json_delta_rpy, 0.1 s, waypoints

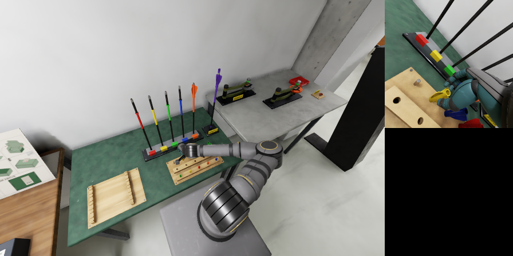R 437 -14 58, 0 0 -100, 100 1 0, 28, tips 13 19 105, 20 60 105, 6 60 106. Base. Camera 9 125 825, 59 -28 -76, -43 -90 0

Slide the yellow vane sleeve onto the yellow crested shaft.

{"arm": {"position": {"x": 0.2, "y": -0.4, "z": -0.6}, "grip": 0.33, "thumb": {"thumb_x": 0.1, "thumb_y": 2.4, "thumb_z": 0.0}, "index": {"index_x": 0.0, "index_y": -0.6, "index_z": -0.7}, "middle": {"middle_x": 0.0, "middle_y": -1.9, "middle_z": 0.0}}, "base": {"forward": 0.1, "left": -0.5, "turn_left": 0.0}}
